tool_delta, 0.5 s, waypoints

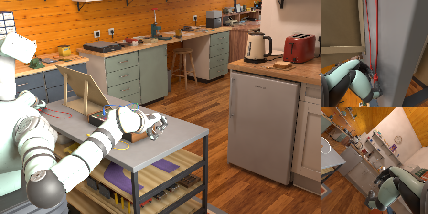R -15 496 1063, 36 87 35, 62 -50 60, 12, tips 14 22 90, 14 56 91, 6 37 62. L -775 745 1984, -46 72 53, -74 2 -67, 3, tips 14 -27 91, 15 -49 92, 5 -37 62. Base. Camera 748, -1 35 94, 100 4 0

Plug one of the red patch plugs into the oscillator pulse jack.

R500500500500500500501t500500500i500500500m499500499 L466497451497505497497t501493496i501507496m500500495 B500500500
